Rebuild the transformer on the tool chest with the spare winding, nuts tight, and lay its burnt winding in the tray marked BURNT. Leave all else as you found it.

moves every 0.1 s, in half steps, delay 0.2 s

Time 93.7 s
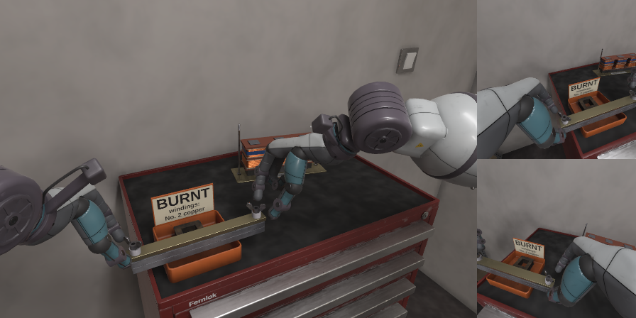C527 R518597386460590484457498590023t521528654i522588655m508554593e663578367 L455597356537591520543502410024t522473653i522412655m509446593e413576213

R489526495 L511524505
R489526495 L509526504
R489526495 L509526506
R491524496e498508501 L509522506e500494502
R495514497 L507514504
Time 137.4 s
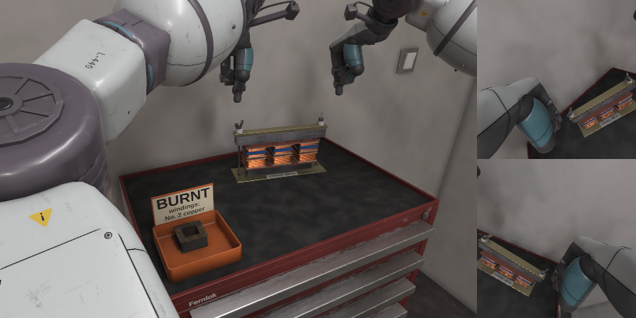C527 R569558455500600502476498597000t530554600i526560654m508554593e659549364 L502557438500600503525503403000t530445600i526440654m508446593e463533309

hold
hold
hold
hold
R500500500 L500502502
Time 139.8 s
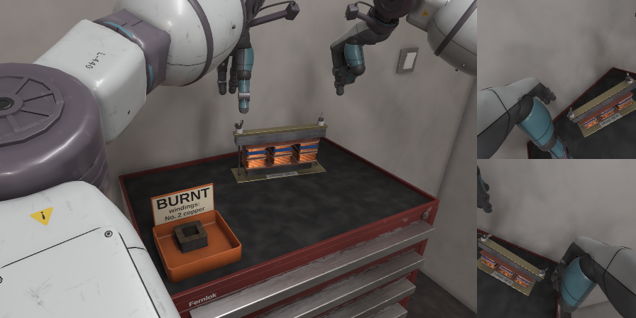C527 R569558455500600502476498597000t530555602i525563655m508554595e659549364 L502557439500600502525502403119t521514652i530371654m506370655e463533309

Rt493439546i504560498m498554554
Rt494438525i505545496m499566541
Rt497460505i505526495m499553516
Rt499483497m500528502
Rm500512498
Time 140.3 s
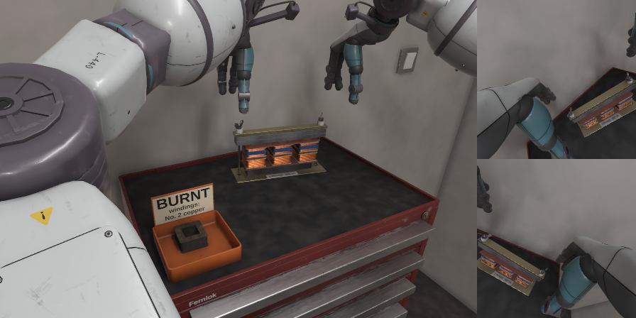C527 R569558455500600502476498597109t522492653i529625655m506618656e659549364 L502557439500600502525502403119t521514652i530370654m506370655e463533309

Rm500505499
Rm500502500
hold
hold
hold
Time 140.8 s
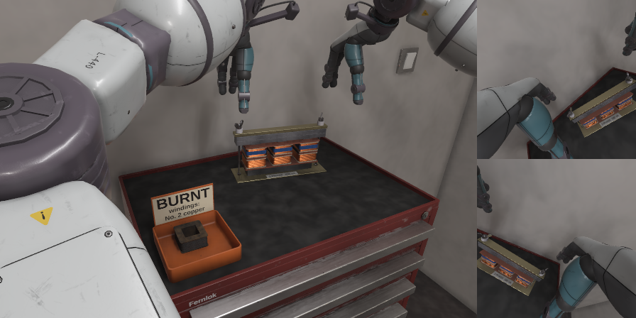C527 R569558455500600502476498597119t522487652i530628654m506630654e659549364 L502557439500600502525502403119t521514652i530370654m506370655e463533309

hold
hold
hold
hold
hold
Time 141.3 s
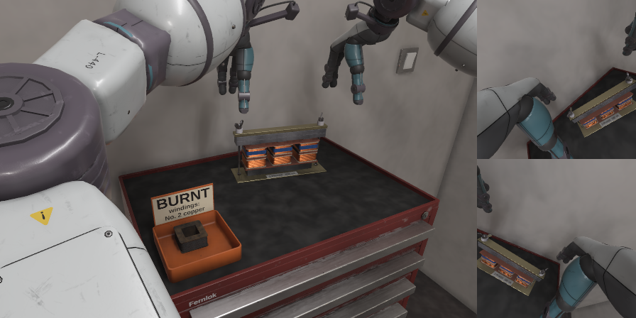C527 R569558455500600502476498597119t522487652i530628654m506630654e659549364 L502557439500600502525502403119t521514652i530370654m506370655e463533309

hold
hold
hold
hold
hold
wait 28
done
